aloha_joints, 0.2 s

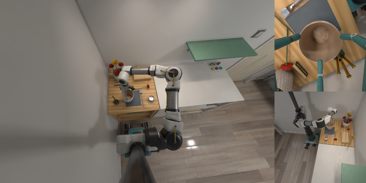R joints 111 14 -111 93 -72 73 133, 465 71 968, 0 0 -100, -50 86 0, 99, tips 0 -62 200, 54 31 200, -37 21 200. Torso joints 350. Base. Camera 72 -9 1853, 42 -3 -91, -8 -100 0
[1.946, 0.245, -1.944, 1.628, -1.250, 1.278, 2.319, 0.56, 0.000, -0.062, 0.200, 0.054, 0.031, 0.200, -0.037, 0.021, 0.200, 0.350, 0.000, 0.000, 0.000]

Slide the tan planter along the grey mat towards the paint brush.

[1.944, 0.245, -1.946, 1.630, -1.253, 1.274, 2.321, 0.49, 0.000, -0.051, 0.200, 0.044, 0.025, 0.200, -0.037, 0.021, 0.200, 0.350, 0.000, 0.000, 0.000]
